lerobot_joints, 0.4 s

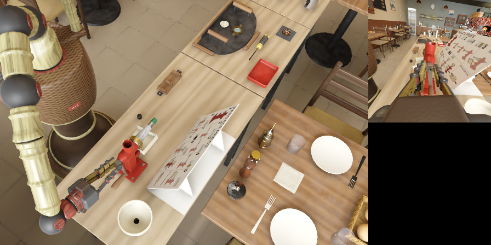R joints 25 47 48 38 52 106 -154, 619 -40 176, -23 94 -25, 95 28 16, 22. Torso joints 321. Base. Camera 1095 -172 1328, -35 35 -87, 63 77 5
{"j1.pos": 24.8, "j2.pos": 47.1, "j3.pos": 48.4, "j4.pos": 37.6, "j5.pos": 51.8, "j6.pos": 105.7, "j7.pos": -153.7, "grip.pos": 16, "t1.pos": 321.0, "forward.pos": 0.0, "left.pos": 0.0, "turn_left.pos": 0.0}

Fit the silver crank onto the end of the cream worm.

{"j1.pos": 23.9, "j2.pos": 49.8, "j3.pos": 44.6, "j4.pos": 37.4, "j5.pos": 49.6, "j6.pos": 107.5, "j7.pos": -140.5, "grip.pos": 7, "t1.pos": 321.0, "forward.pos": 0.0, "left.pos": 0.0, "turn_left.pos": 0.0}
